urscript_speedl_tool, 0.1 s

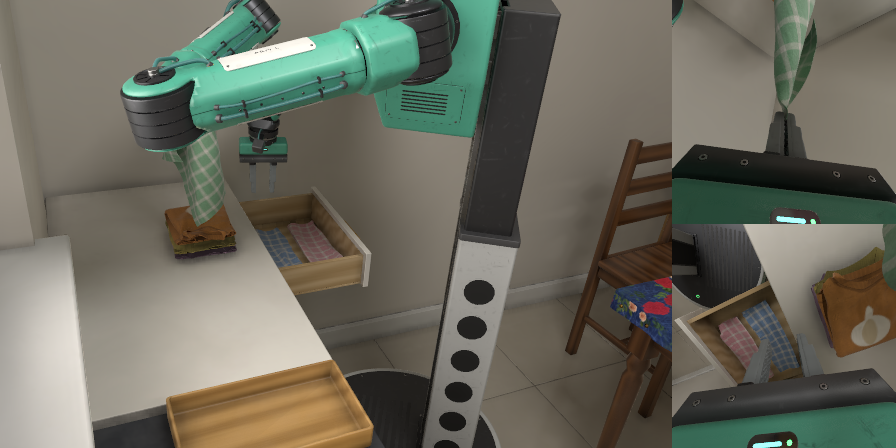R -132 696 1413, 0 100 0, -99 0 -16, 33. L -267 398 1305, -66 65 38, -49 1 -87, 2. Base. Camera 1633, 3 49 87, 100 -7 0

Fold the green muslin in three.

speedl(in_tool([0.000, 0.000, 0.000, 0.00, 0.00, 0.00]), a=5) # right
rq_move(179) # right
speedl(in_tool([0.000, 0.004, 0.001, 0.00, 0.00, 0.00]), a=5) # left
rq_move(255) # left
set_base([0.048, 0.030, 0.58])
